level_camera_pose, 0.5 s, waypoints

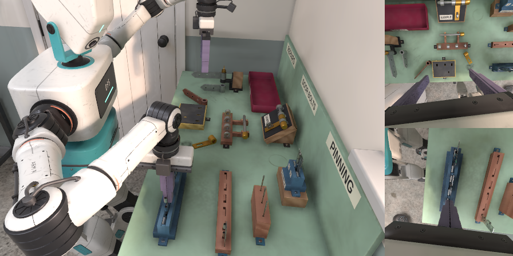R -56 598 515, 0 100 0, 99 0 -12, 0. L 50 411 1001, 0 100 0, 0 0 -100, 128. Base. Camera 1545, 1 58 81, 100 -2 0
R486650379500600500599500488000 L513603500500600500500500400128 B500500500

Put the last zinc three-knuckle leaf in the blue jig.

R486650379500600500599500488022
